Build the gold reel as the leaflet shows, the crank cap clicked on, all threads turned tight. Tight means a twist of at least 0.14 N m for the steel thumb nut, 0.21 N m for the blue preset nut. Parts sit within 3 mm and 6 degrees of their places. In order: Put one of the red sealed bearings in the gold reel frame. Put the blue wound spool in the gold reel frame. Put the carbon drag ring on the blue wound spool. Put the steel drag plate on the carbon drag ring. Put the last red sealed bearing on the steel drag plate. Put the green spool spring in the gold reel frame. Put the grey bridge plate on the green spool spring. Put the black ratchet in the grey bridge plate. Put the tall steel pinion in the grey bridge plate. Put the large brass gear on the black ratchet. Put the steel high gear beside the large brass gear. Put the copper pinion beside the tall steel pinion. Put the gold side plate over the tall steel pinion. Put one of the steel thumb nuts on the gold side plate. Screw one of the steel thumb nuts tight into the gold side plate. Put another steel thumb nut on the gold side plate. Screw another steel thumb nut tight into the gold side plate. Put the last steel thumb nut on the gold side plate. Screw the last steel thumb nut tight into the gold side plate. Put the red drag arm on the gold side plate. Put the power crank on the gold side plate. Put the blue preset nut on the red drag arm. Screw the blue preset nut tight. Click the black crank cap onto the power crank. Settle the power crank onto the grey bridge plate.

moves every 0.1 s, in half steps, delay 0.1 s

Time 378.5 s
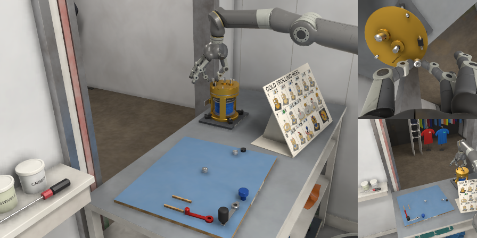C524 R539627651491599511401493484016t500479675i530597675m500519678r470598675e619562579

R497502499500496500500t500505498m500490496
R497502499500492500500t500502500m500496499r500501500
R497502499501478502500t500499500i500501500m500501500
R498502501504462502500t500498500m500502500
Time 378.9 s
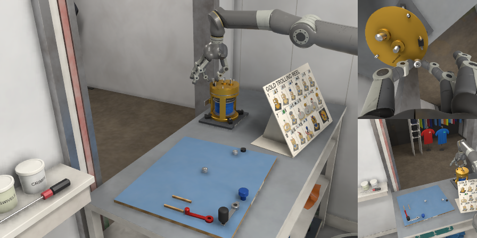C524 R539627651492599510402494482017t500479675i530596676m500519678r470595676e619563580

R500502500506446499500t500497500m500503500
R498502501507434496500
R498502504508428493500t500498500m500502500
R498502501508426493500
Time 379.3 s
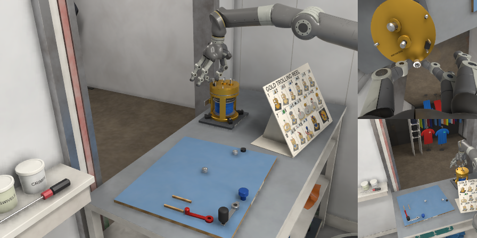C524 R538628650489599510416496446022t500476675i530597676m500522678r470596676e620556578

R500500500508426493500t500499500
R500500500508432493500
R501500502505458497500
hold
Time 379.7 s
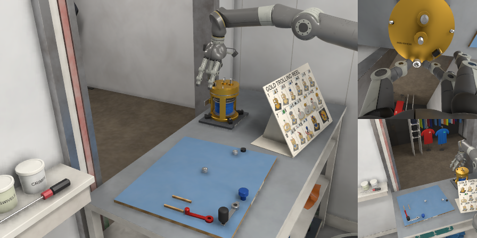C524 R538628651489599510457504410024t500475675i530597676m500523678r470596676e621557579

hold
hold
Rt500502501i500528481m500497501r500529481
Rt500503501m500496501
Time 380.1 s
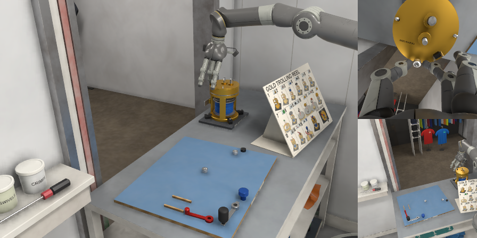C524 R538628651488599510462504408024t500475675i530598675m500523678r470597675e621556579

R500500500502500499500m500496500
Rt500499500m500494500
Rt500501499m500497499
Rt500505498i500498502m500494497r500499501
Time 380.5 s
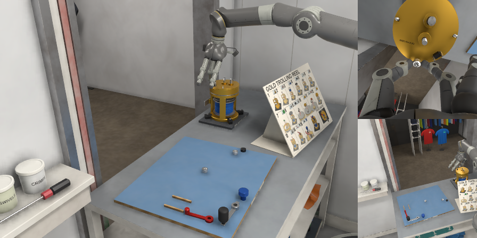C524 R538627651488599510462505408019t500476676i530624657m500519679r470624657e621555579

Rt500509497i500493506m500490496r500495505
Rt500509497m500488495r500490508
R500500500500504500500i500492506m500488496
R500500500497524502500i500492506r500492506
